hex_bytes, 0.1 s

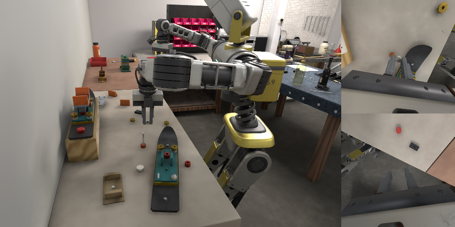R -37 303 1297, 0 100 0, -82 0 58, 34. L -76 413 810, -1 100 1, 99 1 14, 16. Base. Camera 514, 1 42 91, 100 -3 0

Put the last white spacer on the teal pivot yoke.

800800800800800800B076BE81A7F5800800800FFF800800800
